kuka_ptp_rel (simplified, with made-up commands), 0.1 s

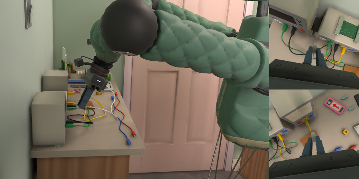R joints 113 37 -110 124 -105 74 -91, 697 -66 112, 44 0 -90, 0 -100 1, 13. L joints 113 46 -114 129 -108 83 -71, 671 185 79, 39 19 -90, 43 -90 -1, 13. Torso joints 466. Camera 356 1297 448, 11 -96 -26, -99 -13 5

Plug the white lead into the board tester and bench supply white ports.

R: PTP_REL {A1 -0.55, A2 0.26, A3 0.02, A4 0.13, A5 -0.16, A6 -1.89, A7 -3.79}
R: GRIP(0.3)
L: PTP_REL {A1 -0.37, A2 -0.11, A3 -0.30, A4 -0.47, A5 -0.71, A6 -1.46, A7 -2.02}
L: GRIP(0.2)
